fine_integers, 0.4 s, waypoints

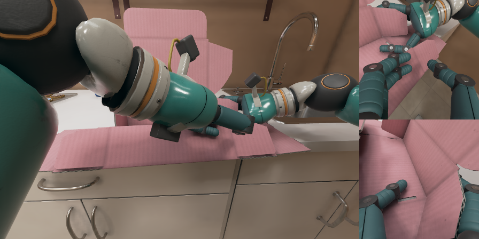R 518 -96 933, 36 86 -36, 91 -24 32, 51, tips 0 -29 144, 12 40 147, -12 39 146. L 397 -90 970, 46 -73 -51, -75 -63 22, 27, tips 0 23 146, 12 -22 147, -12 -20 146. Base. Head -3 24. Camera 199 -4 1072, 92 -4 -40, -5 -100 0
51834,-9570,93327,-16416,-15788,-14268,5144,0,-2921,14385,1152,3960,14706,-1152,3906,14637,39701,-9001,96966,21515,-8431,10661,2688,0,2309,14557,1151,-2202,14676,-1152,-1976,14626,0,0,0,-468,4129

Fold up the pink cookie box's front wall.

51820,-9762,91996,-16543,-15972,-14171,5579,0,-3489,14545,1152,3558,14659,-1152,3917,14642,38512,-8745,97166,20411,-8676,11823,3461,0,2329,14562,1152,-2253,14676,-1152,-3557,14835,19,1,5,-467,4127
